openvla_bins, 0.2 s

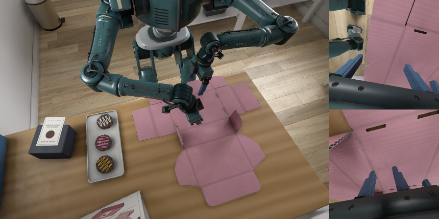R 129 31 780, 36 37 86, -29 -83 48, 40. L 140 -115 854, -12 60 79, 29 78 -55, 100. Base. Camera 724, -1 -50 -87

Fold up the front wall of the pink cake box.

126 130 137 128 129 130 92 126 132 140 128 129 130 233 128 128 128
